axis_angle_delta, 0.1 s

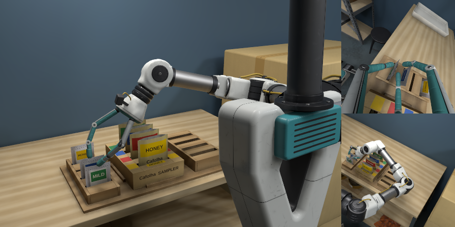R 493 191 113, 2 65 -76, 100 -3 -1, 30, tips 0 -21 200, 19 10 199, -18 11 200. Camera -317 448 538, 81 -49 -33, -52 -85 0

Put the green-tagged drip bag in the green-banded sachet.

position: 0.0 -0.1 -3.1; rotation: -0.96 -0.23 -0.17 0.1; gripper: 3.0; thumb: 0.0 0.0 0.0; index: 0.0 0.0 0.0; middle: 0.0 0.0 0.0
